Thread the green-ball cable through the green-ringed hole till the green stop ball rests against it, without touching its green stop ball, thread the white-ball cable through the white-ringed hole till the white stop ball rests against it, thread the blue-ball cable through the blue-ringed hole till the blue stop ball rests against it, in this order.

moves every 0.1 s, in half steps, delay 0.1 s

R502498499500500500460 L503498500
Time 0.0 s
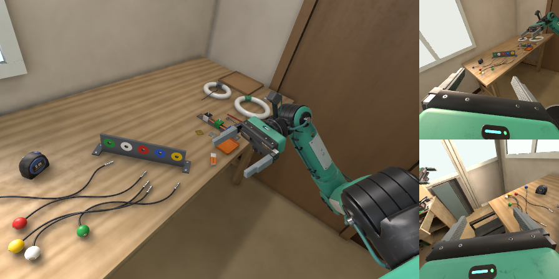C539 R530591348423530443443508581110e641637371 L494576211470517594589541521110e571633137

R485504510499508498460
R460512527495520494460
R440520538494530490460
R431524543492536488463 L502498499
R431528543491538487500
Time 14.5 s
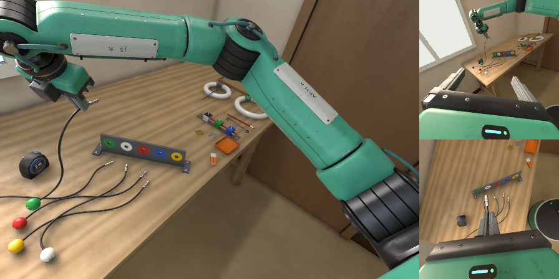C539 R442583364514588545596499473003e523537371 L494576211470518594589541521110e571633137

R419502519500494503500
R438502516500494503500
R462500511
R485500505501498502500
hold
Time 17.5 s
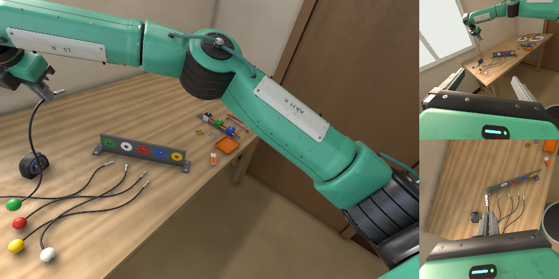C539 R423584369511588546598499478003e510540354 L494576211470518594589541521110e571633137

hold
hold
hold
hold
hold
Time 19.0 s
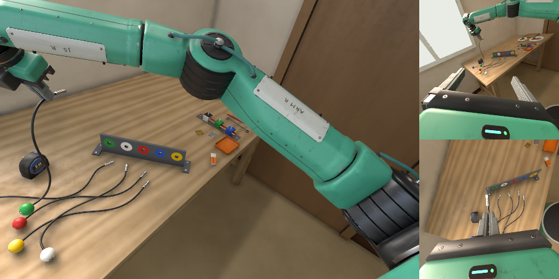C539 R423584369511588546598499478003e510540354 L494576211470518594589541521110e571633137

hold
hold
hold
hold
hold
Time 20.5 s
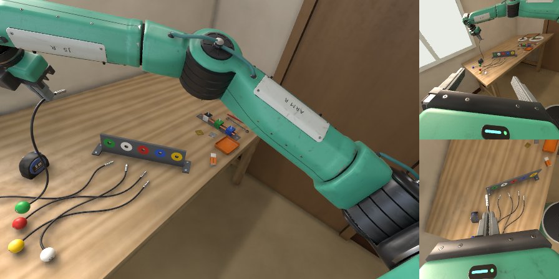C539 R423584369511588546598499478003e510540354 L494576211470518594589541521110e571633137

hold
hold
hold
hold
hold
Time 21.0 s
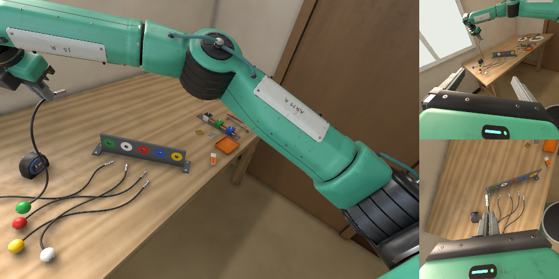C539 R423584369511588546598499478003e510540354 L494576211470518594589541521110e571633137

hold
hold
hold
hold
hold
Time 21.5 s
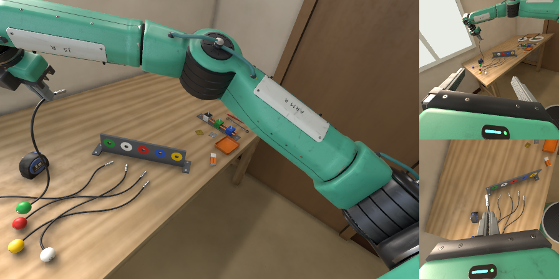C539 R423584369511588546598499478003e510540354 L494576211470518594589541521110e571633137

hold
hold
hold
hold
hold
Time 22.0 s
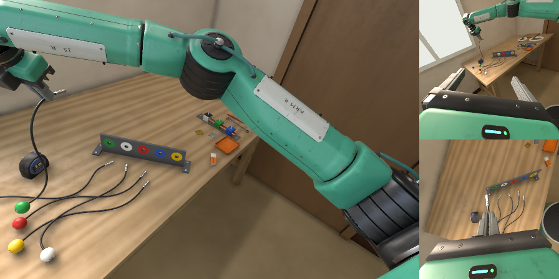C539 R423584369511588546598499478003e510540354 L494576211470518594589541521110e571633137

hold
hold
hold
hold
hold
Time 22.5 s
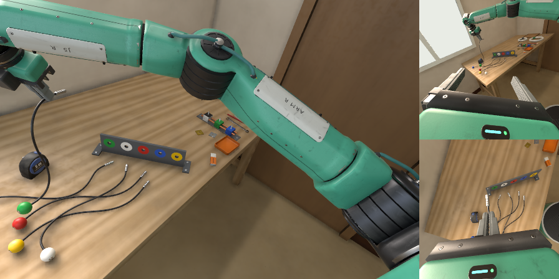C539 R423584369511588546598499478003e510540354 L494576211470518594589541521110e571633137

hold
hold
hold
hold
hold
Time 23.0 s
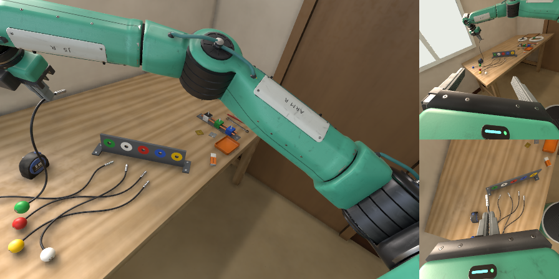C539 R423584369511588546598499478003e510540354 L494576211470518594589541521110e571633137

hold
hold
hold
hold
hold
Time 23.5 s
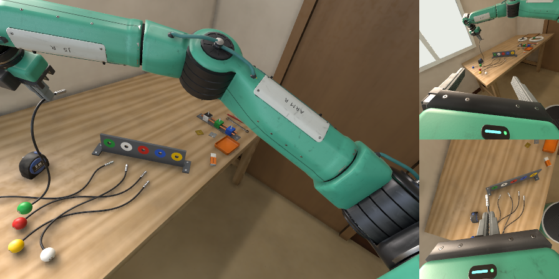C539 R423584369511588546598499478003e510540354 L494576211470518594589541521110e571633137

hold
hold
hold
hold
hold
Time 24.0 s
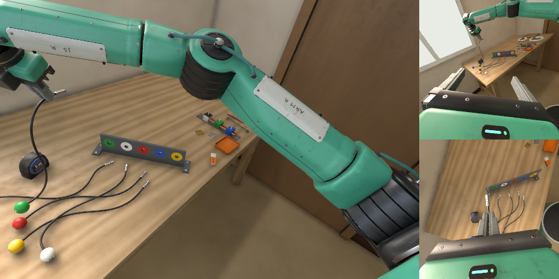C539 R423584369511588546598499478003e510540354 L494576211470518594589541521110e571633137

hold
R488510502501500507500
R472524508503500516500
R462530511506500519500
R462530511506500519500
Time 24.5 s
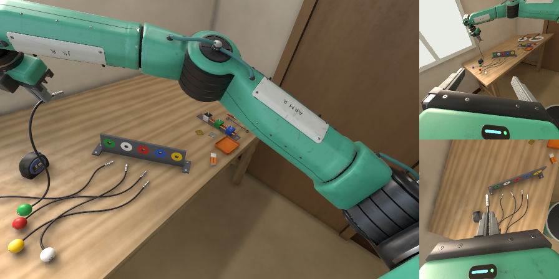C539 R420586370507588546598504478003e510542354 L494576211470518594589541521110e571633137

R462530508504500520500
R464528510504500520500
R465530511504498520500
R471530512504498520500e490530501
R497534515503498513500e509524529
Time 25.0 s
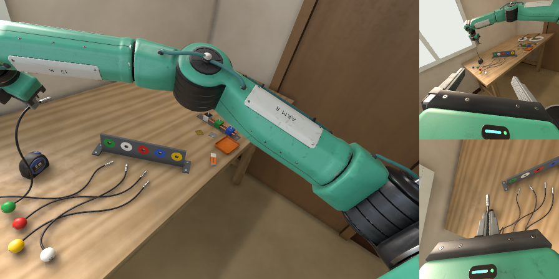C539 R409595373492586550595521479003e507547352 L494576211470518594589541521110e571633137

R530536519501498507500
R562538523500496503500
R583544527499494498500
R585550525499494496500e559524584
R579556525499494496500e554532572
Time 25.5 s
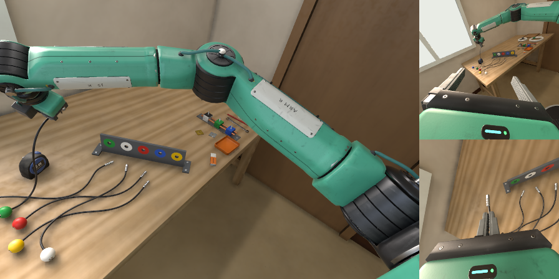C539 R415605378485585551594528482003e517549370 L494576211470518594589541521110e571633137

R572568526498496491500e540532553
R562576523497498484500e523532530
R552586521496500480500e503530510
R541590517497500479500
R533592517497502479500
